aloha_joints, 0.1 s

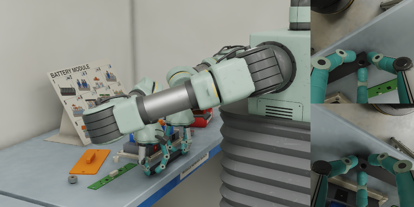R joints 80 19 -95 106 -133 102 138, 436 -34 882, 0 0 -100, -14 99 0, 21, tips 0 -17 146, 18 9 146, -17 9 147. L joints 67 40 -79 120 -146 116 137, 407 165 881, -1 0 -100, -14 99 0, 22, tips 0 17 147, 18 -10 146, -17 -10 146. Torso joints 391. Base. Camera -409 1163 1392, 60 -76 -23, -79 -62 -2
[1.173, 0.704, -1.386, 2.101, -2.544, 2.028, 2.393, 0.16, 0.000, 0.017, 0.147, 0.018, -0.010, 0.146, -0.017, -0.010, 0.146, 1.400, 0.339, -1.661, 1.851, -2.327, 1.776, 2.411, 0.15, 0.000, -0.017, 0.146, 0.018, 0.009, 0.146, -0.017, 0.009, 0.147, 0.391, 0.000, 0.000, 0.000]

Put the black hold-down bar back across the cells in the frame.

[1.236, 0.695, -1.365, 2.109, -2.499, 2.079, 2.381, 0.05, 0.000, 0.009, 0.143, 0.007, -0.004, 0.141, -0.005, -0.004, 0.141, 1.454, 0.349, -1.634, 1.866, -2.283, 1.813, 2.390, 0.05, 0.000, -0.008, 0.143, 0.006, 0.003, 0.141, -0.005, 0.003, 0.141, 0.392, 0.000, 0.000, 0.000]
